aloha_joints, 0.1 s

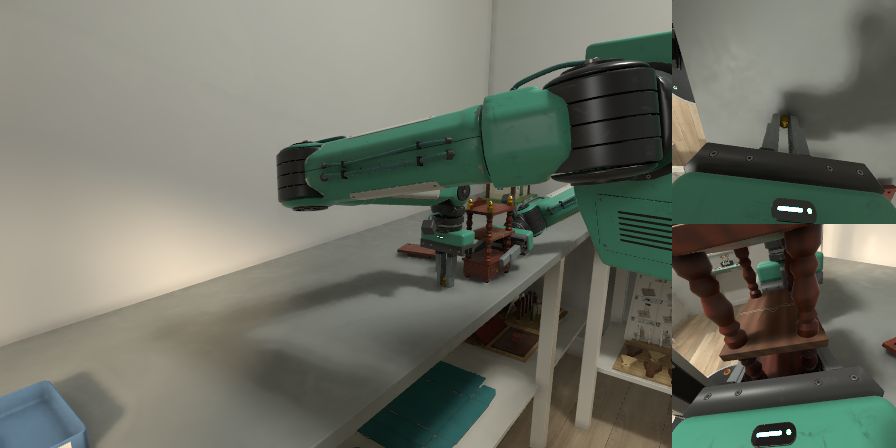R joints 71 51 -106 105 -12 38 -113, 467 -73 45, -17 95 -26, 99 17 0, 72. L joints 79 28 -99 112 75 -81 6, 473 59 14, 0 0 -100, 99 17 0, 13. Torso joints 559. Base. Camera -189 743 371, 83 -50 -23, -52 -85 -3
[1.374, 0.490, -1.721, 1.955, 1.315, -1.417, 0.096, 0.12, 1.247, 0.890, -1.858, 1.829, -0.212, 0.670, -1.980, 0.65, 0.559, 0.000, 0.000, 0.000]

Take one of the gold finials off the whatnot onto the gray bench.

[1.372, 0.491, -1.720, 1.954, 1.315, -1.413, 0.094, 0.00, 1.238, 0.887, -1.858, 1.825, -0.212, 0.670, -1.988, 0.56, 0.559, 0.000, 0.000, 0.000]
